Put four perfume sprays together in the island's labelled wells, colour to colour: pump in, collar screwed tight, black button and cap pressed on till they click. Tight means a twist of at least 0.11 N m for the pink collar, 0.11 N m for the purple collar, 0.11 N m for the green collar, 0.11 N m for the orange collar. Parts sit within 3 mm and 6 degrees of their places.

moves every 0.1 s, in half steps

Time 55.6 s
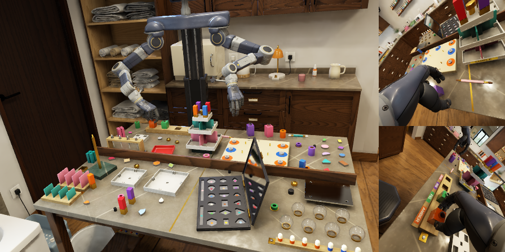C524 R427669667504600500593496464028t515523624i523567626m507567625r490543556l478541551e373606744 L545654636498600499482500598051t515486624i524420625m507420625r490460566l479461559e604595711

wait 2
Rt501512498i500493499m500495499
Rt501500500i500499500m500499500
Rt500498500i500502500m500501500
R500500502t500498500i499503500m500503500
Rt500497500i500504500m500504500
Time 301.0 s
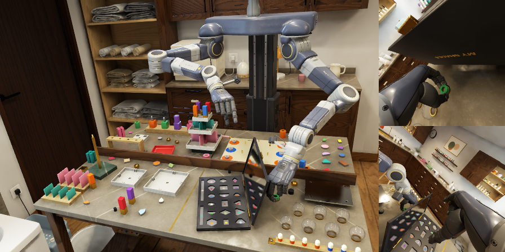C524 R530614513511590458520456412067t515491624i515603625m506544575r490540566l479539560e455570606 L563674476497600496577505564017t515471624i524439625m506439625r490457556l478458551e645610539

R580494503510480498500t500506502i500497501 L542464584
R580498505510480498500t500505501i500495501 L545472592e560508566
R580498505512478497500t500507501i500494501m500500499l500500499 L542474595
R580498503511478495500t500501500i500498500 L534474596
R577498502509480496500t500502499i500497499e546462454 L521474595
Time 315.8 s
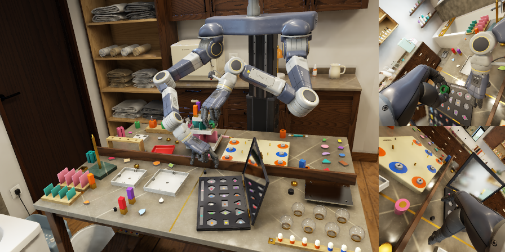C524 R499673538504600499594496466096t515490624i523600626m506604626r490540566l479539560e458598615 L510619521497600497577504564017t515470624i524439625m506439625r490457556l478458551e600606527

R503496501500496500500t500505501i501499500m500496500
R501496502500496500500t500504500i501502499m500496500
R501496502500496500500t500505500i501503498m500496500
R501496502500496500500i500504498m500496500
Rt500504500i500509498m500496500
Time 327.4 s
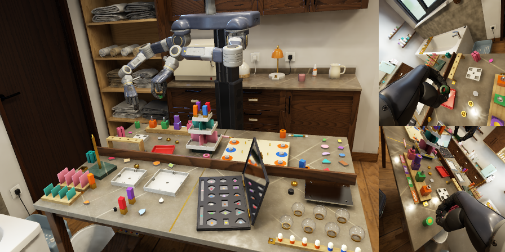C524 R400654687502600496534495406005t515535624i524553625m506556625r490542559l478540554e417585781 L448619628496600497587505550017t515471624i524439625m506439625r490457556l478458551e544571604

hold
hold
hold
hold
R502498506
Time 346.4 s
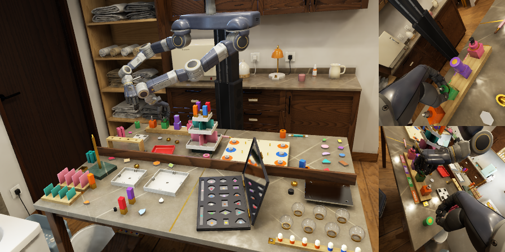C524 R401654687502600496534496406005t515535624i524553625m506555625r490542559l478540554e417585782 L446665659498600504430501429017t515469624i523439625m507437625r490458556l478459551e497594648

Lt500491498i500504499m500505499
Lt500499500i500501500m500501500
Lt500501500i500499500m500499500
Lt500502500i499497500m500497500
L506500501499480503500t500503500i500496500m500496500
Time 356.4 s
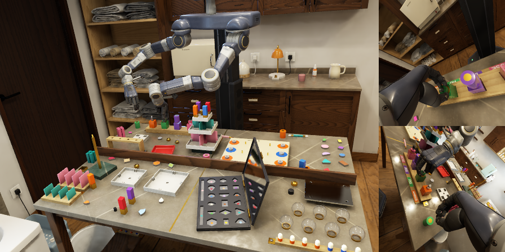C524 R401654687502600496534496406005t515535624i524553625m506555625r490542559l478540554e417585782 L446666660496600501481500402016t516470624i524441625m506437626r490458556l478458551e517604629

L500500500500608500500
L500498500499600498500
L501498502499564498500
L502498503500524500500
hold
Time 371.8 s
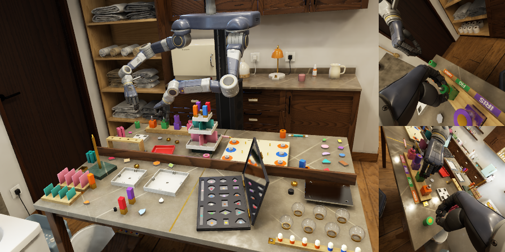C524 R401654687502600496534496406005t515535624i524553625m506555625r490542559l478540554e417585782 L446666660496600498575502434020t515471625i524437626m506434625r490459566l479461559e540612622

L504500499499572498500m500505500
L500498500501564502500t500498499i500502499m500501499
L500498500501530502500t500489497i499506498m500502498r500500499l500500499
Lt501482494i499510497m500505497r500500497l500500497
Lt502478493i498512497m500508497
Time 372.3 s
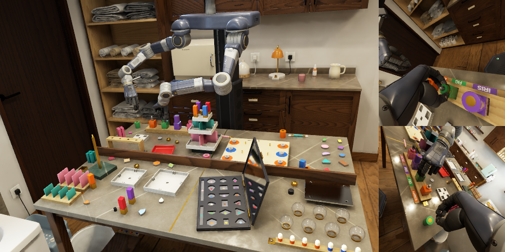C524 R400654687502600496534496406005t515535624i524553625m506555625r490542559l478540554e417585782 L446666660496600500544501410018t515470624i524436625m506437624r490459565l479461558e532609623

Li498512496r500500497
Li498513496r500500497l501499498
Ll501499498
L503498501500508500500r500500497l501499498e492492498
L504498499500536500500m499506498r500500497l500500498e464480504
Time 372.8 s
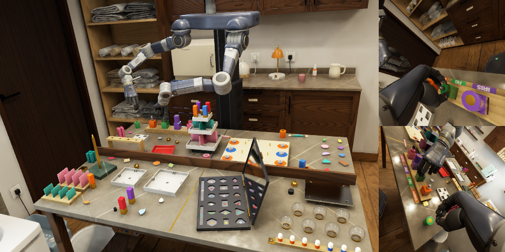C524 R401654687502600496534496406005t515535624i524553625m506555625r490542559l478540554e417585782 L446666660496600500542501409016t515469624i525437626m506439624r490460560l479460555e531608623

L503498501500558500500
L503498501500542500500t500481494r500499497l500500498
hold
hold
Lt496481493m501504498r499499499l500499499
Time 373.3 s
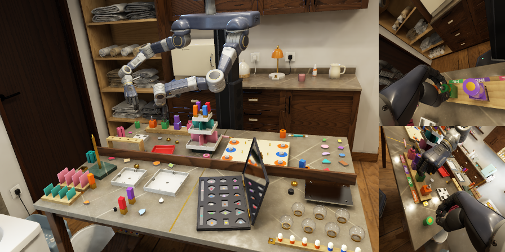C524 R401654687502600496534496406005t515535624i524553625m506555625r490542559l478540554e417585782 L446666660496600501516501401016t519469624i525436626m505440624r490459557l479460552e524605625

hold
hold
Lt497487496i498510497m500504499
Lt499496499i499503499m500501500
Lt500501500i500499500m500499500
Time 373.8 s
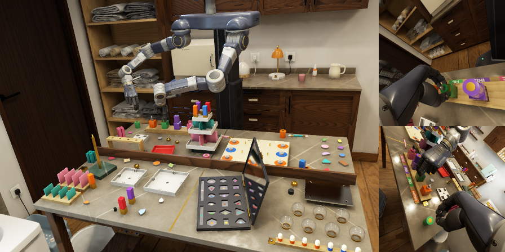C524 R401654687502600496534496406005t515535624i524553625m506555625r490542559l478540554e417585782 L446666660496600501516501401017t519469624i524435626m506439625r490458556l478459551e524605625

Lt500502500i500498500m500498500
Lt499503500i500497500m500496500
Lt499504500i500495500m500495500r500500501l500501501
Lt498507500i500494500m500492501r501502503l500502504
Lt498505500r500501506l500501503
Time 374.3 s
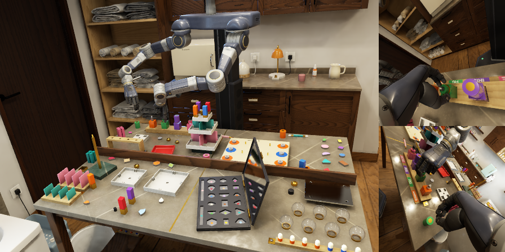C524 R401654687502600496534496406005t515535624i524553625m506555625r490542559l478540554e417585782 L446666660497600501516501401031t518476624i524429626m506431625r490459558l478460554e524605625

Lt498503500i500498499r500501504l501502504
R509498496500502500500 L503492501t498501500r500500503l501502503
R529496486500512500500 L503468501r500500502l501501503
R549496473500520500500 L503442498500498500500i499500500r500500502
R568494461501528502500e485466488 L506426491501496502500r500500502e506472477
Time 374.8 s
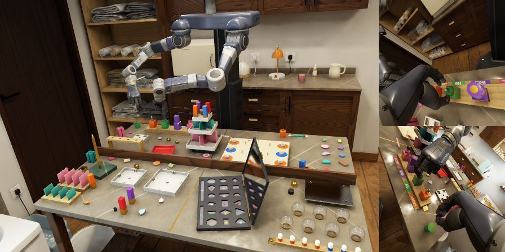C524 R407653683501600496523496403005t515535624i524553625m506555625r490542559l478540554e417584782 L446657659496600501517501401034t515478624i524428625m506429625r490460564l479462558e524603623

R578494454499534503500e473446473 L511424481501492502500t500501500m500499500r500500502l500500501e513468472
R577494457498532501500e475462466 L515444464500486500500r500500502l500500501
R574494459499528498500e488512474 L518466450500482500500l500500501
R573494458499530498500e501562473 L522480435500476500500t500501500i500499500m500499500r500500501
R576494455497534499500 L526488419500470500500
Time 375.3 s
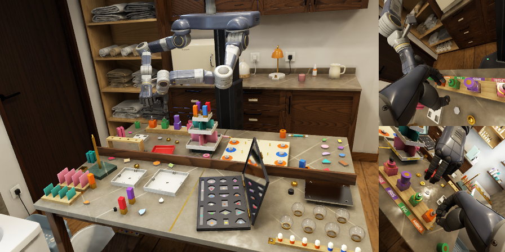C524 R428652671500600496495496400005t515535624i524553625m506555625r490542559l478540554e413582775 L450646646496600500534501406036t515479624i523428625m506428626r490460566l479461559e532598616

R578494452498538501500 L531494408500466500500t500502500i500498500m500499500
R582492449498538501500 L532498403500464500500m500499500
R573498455498534501500e521586419 L533498400500462500500m500498500e554500484
R553512468501524502500 L532498398500462500500t500501500e551496486
R530516483501514502500 L533496400500462500500t500501500i500499500e546496489
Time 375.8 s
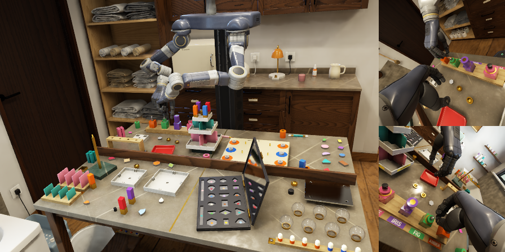C524 R446653660498600495467495406005t515535624i524553625m506555625r490542559l478540554e419607759 L458645618496600499564502423039t515480624i523426625m506425626r490460566l479461559e548599611

R511510495 L529496402500462500500e538496492
R504502502498502501500 L531496404499462498500t500502500i500498500m500499500e532494494
L532496403499462498500e527492494
L531496401498464501500t500502500i500498500m500498500e523490495
L531496401498464501500
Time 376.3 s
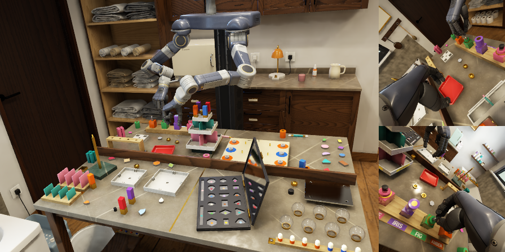C524 R446654659498600495465494406005t515535624i524553625m506555625r490542559l478540554e420610757 L467645591497600498587502451043t515482624i523424625m506424626r490460566l479461559e558597610

R500500500 L531496401500462500500t500502500m500498500
L530496404500462500500i500499500
L526496412499466498500
L522496428499472498500
L514496452498482501500e496486493
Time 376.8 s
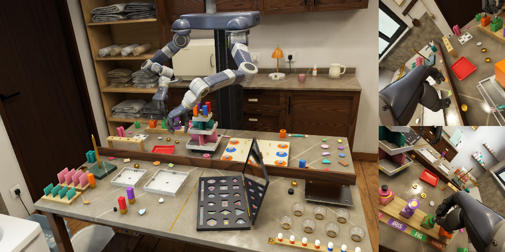C524 R446654659498600495465494406005t515535624i524553625m506555625r490542559l478540554e420610757 L474644567498600498598501480046t515484624i523423625m506422626r490460566l479461559e559595608

L509498480498492501500
hold
hold
hold
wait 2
R499500503 L498498504
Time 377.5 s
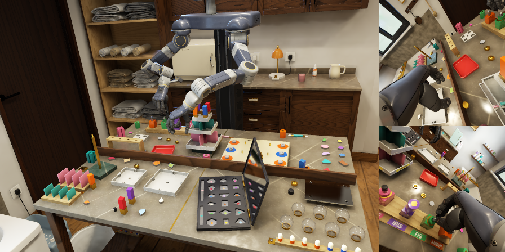C524 R446654659498600495465494406005t515535624i524553625m506555625r490542559l478540554e420610757 L474644565498600497598501481046t515484624i523423625m506422626r490460566l479461559e560594608

L499498506
hold
hold
hold
R499508503503500498500
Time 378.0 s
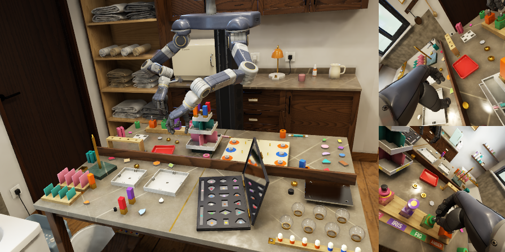C524 R446654659498600495465495406005t515535624i524553625m506555625r490542559l478540554e420610757 L474644566498600497598501481046t515484624i523423625m506422626r490460566l479461559e560594608

R498516504507500496500
R499516503
R501512502
R502506503
hold
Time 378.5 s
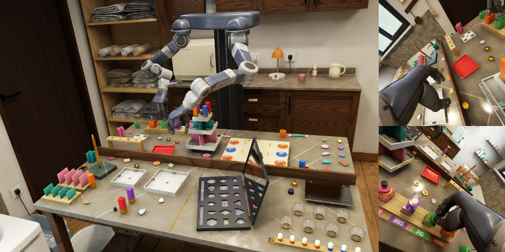C524 R446658660500600498465498406005t515535624i524553625m506555625r490542559l478540554e420610757 L474644566498600497598501481046t515484624i523423625m506422626r490460566l479461559e560594608

hold
R501500502
hold
hold
R500500500
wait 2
R499498503
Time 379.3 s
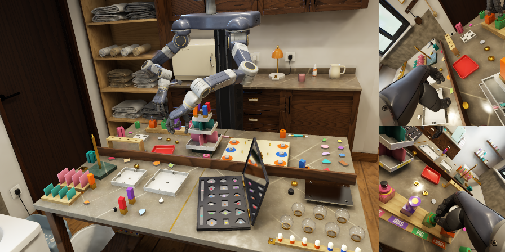C524 R446658659500600498465498406005t515535624i524553625m506555625r490542559l478540554e420610757 L474644566498600497598501481046t515484624i523423625m506422626r490460566l479461559e560594608

hold
hold
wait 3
Rt500503500i499498500m500499500
R502498503t500501500i500499500m500499500
Rt500499500i500501500m500502500
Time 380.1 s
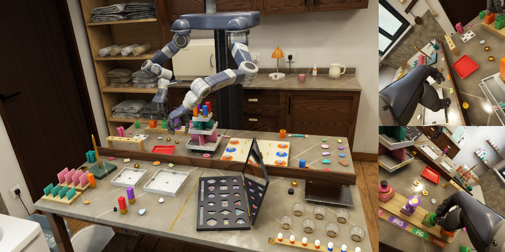C524 R446657660500600498465498406006t515534625i524554626m506556626r490542559l478540554e420610757 L474644566498600497598501481046t515484624i523423625m506422626r490460566l479461559e560594608

Rt500497499i500503499m500503499
Rt500496500i500504500m500505500
Rt500493500i500511500m500508500r500500502l500500502
Rt500496500r500500503l501499503
Rt500498500m500505500r500501503l501498503
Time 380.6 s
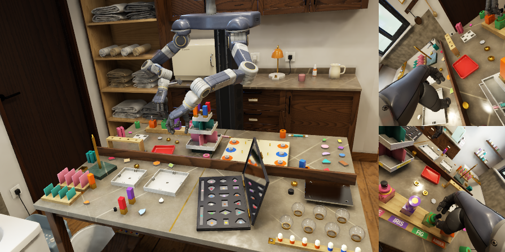C524 R446658660500600498465498406021t515528624i524564626m506564625r490542561l478539556e420610757 L474644566498600497598501481046t515484624i523423625m506422626r490460566l479461559e560594608

Ri499502500r500500502l501499503
Rr500500502
Rr500500502
Rr500500502l500500502
hold
Rr500499501
hold
R499486503r500499501 L514504500500498500500
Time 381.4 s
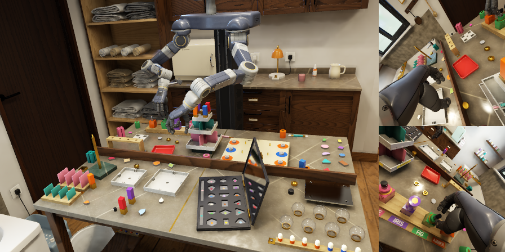C524 R446658660500600498465498406022t515528625i523565626m506565625r490542565l478539559e420610757 L474644566498600497598501481046t515484624i523423625m506422626r490460566l479461559e560594608

R499464503 L537512498501494502500
R483450506501504502500r500499501 L564522492501488502500
R452450514501512502500 L586532489504484502500
R424456523500518500500i500501500e485468531 L595538488504482502500e566530524
R410462527500520500500e487466539 L591542489504484502500e558528527
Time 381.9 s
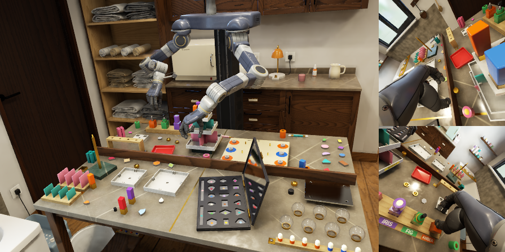C524 R436646662499600498458498409022t515528625i523565626m506566625r490540566l478539560e417604760 L492651563497600499600503493046t515484624i523423625m506422626r490460566l479461559e574601613

R406466528500522500500e493470538 L569554493503488501500e536528526
R404466529500522500500e496472534 L541568497501492502500e509528521
R404466529500522500500e495474529 L518572498
R406466528500522500500e495474525 L507566500
R406466528500522500500t500499500m500501500 L501546502
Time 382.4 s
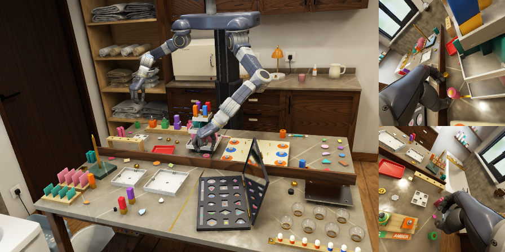C524 R410637669499600498440498420023t515528625i523566626m506566625r490540566l478539560e416597770 L502669562495600500600505499046t515484624i523423625m506422626r490460566l479461559e577608618

R407466529500522500500 L499520503
R407466529500522500500
R409466528501522502500e489472502
R408466527501522502500i500501500e488468503
R406466528500522500500e489472498
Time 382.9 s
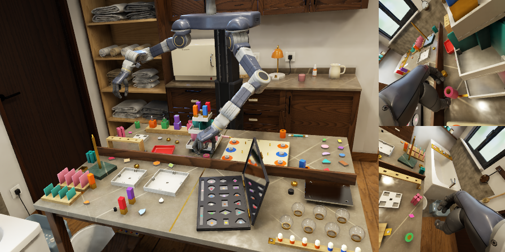C524 R384628677499600499425499434024t515527625i523566626m506566625r490540566l478539560e414590773 L502672562495600500600505499046t515484624i523423625m506422626r490460566l479461559e577609618

R408466527500522500500e488476493
R410466527501520502500e488476489
R421470525499518503500t500499500m500501500e489476486
R437476520498516501500
R459484515500510500500
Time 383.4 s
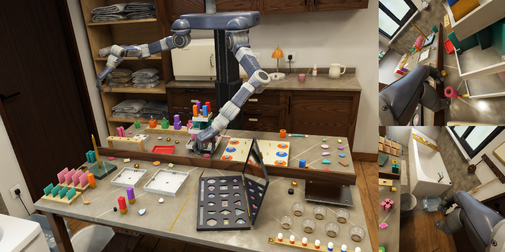C524 R361620683499600499414499449025t515526624i523567626m506567625r490540566l478539560e411583771 L502671562495600500600505499046t515484624i523423625m506422626r490460566l479461559e577609618

R484492505
hold
R503498501
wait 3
L503498501
hold
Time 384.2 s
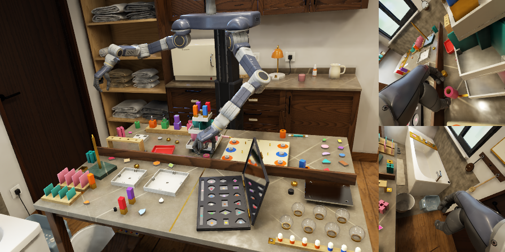C524 R358619684499600499413499450026t515526624i523567626m506567625r490540566l478539560e411583770 L502671562495600500600505499046t515484624i523423625m506422626r490460566l479461559e577609618

hold
hold
L505508504
L505520508t500495500i500504500m500505500
L504526507i500505500m500506500
L504526502t500495500
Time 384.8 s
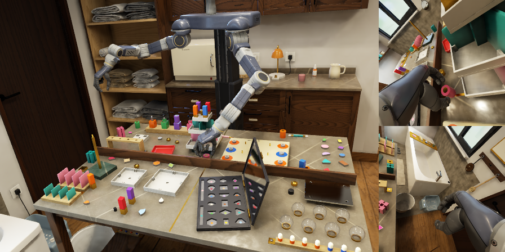C524 R358619684499600499413499450026t515526624i523567626m506567625r490540566l478539560e411583770 L503675562495600500600505499040t515481624i523426625m506426626r490460566l479461559e576610620

L503516501t500496500i500505500m500506500
L499504503500498500500t500496500i500504500m500506500
Lt500496500i500504500m500506500
L502498503500500500500t500496500i500504500m500506500
L504498502500502500500t500496500i500504500m500506500
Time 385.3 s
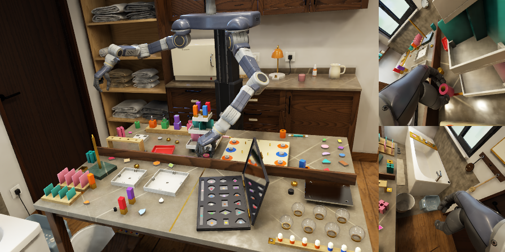C524 R358619684499600499413499450026t515526624i523567626m506567625r490540566l478539560e411583770 L503677562495600500600505500028t515476625i523432625m506434626r490460566l479461559e575611620

Lt500501500i500504500m500501499
Li500505500m500500499
Lt501491498i500502499m500505498
L501494502t501482495i499504498m500509497r500500497l501499498
L501472502t501486497i500502499m500506498
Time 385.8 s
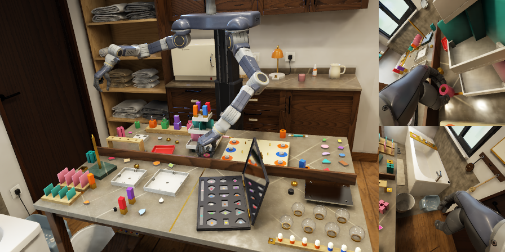C524 R358619684499600499413499450026t515526624i523567626m506567625r490540566l478539560e411583770 L503677562496600500600504499025t515475624i524434625m506436625r490460565l479461559e575611620

L501446502t501487497i499504499m500507498r500500497l501499497
L501418502t501486497i499506499m499508497r500500497e523472485
L501398502t501484496i499507498m499509497r500500497l500500498e526462481
L502390503r500500497l500500498e523458480
L501390502t501482495i499508498m500510496r500500497l500500498e517456479
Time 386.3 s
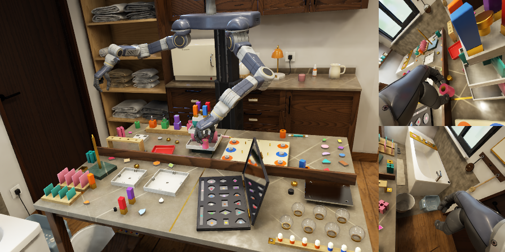C524 R358619684499600499413499450026t515526624i523567626m506567625r490540566l478539560e411583770 L503655562496600500600504499024t516474624i524434625m506437625r490460561l479460555e582603617

L501390502t501480494i499509497l500499498
L501388502m500511495r500499497l500499498
L501388502t501479494l500499498
L501390502e502442477
L501390504i498509498r500499499l500499499
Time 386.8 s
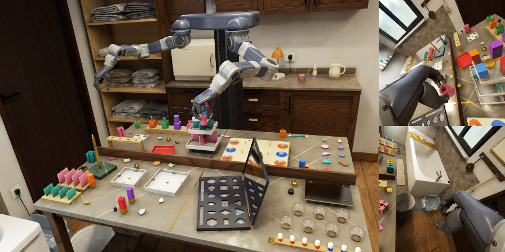C524 R358619684499600499413499450026t515526624i523567626m506567625r490540566l478539560e411583770 L503627562496600500600504500023t515474624i524435625m506437625r490459557l478459552e585590611

L502392506500498500500l500499499
L497408521500494500500
L493428538500488500500i499510497r499499499e515466497
L490454561500478500500
L485474584500470500500
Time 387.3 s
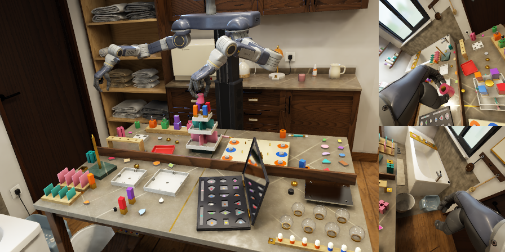C524 R358619684499600499413499450026t515526624i523567626m506567625r490540566l478539560e411583770 L501602570496600499599504509023t515474624i524435625m506437625r490458556l478458551e589580610

L481490599500466500500
L479498604501462502500e524492511
L478500605501462502500
L476498606503462501500
L477500608503462501500
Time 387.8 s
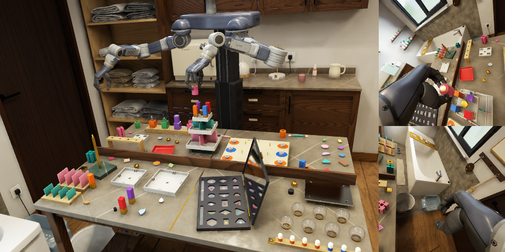C524 R358619684499600499413499450026t515526624i523567626m506567625r490540566l478539560e411583770 L495601598496600497590505542023t515474624i524435625m506437625r490458556l478458551e594578612

L479500607500462500500
L477500608502462499500e429456465
L477500608502462499500e401446462
L479500607500460500500e373444466
L478500602500462500500e354432481
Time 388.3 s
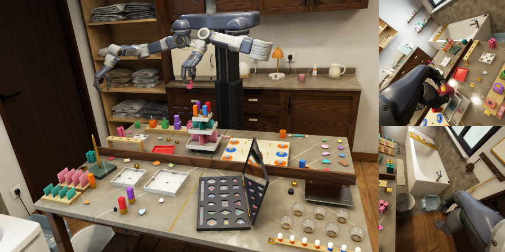C524 R358619684499600499413499450026t515526624i523567626m506567625r490540566l478539560e411583770 L489601627498600496570505571023t515474624i524435625m506437625r490458556l478458551e572565604

L481510591500466500500e359420499
L485522576501470502500e378426515
L491542556501480502500e408440524
L497560535500486500500e431474519
L501574516e453516509
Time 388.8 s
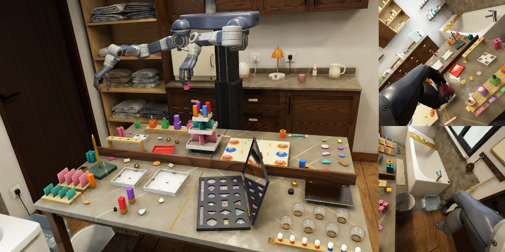C524 R358619684499600499413499450026t515526624i523567626m506567625r490540566l478539560e411583770 L484610645498600494551506586023t515474624i524435625m506437625r490458556l478458551e542549607

L502584506503498501500e475542497
L503588501e483548496
L504588499e483548499
L503588501e481552503
L504586502e487562502
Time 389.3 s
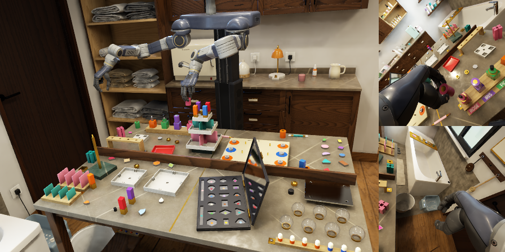C524 R358619684499600499413499450026t515526624i523567626m506567625r490540566l478539560e411583770 L484634645498600495550505586023t515474624i524435625m506437625r490458556l478458551e536562607

Re499504496 L504576502e494560502
L503560501
L503534501
hold
hold
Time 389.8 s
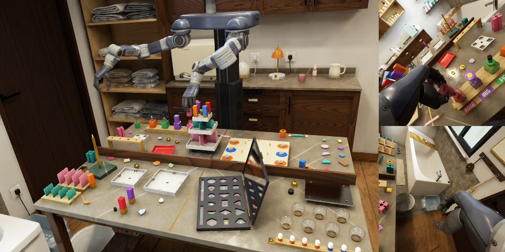C524 R358619684499600499413499450026t515526624i523567626m506567625r490540566l478539560e411583770 L484648645498600495551505586023t515474624i524435625m506437625r490458556l478458551e534572607

hold
hold
hold
L503498498
hold
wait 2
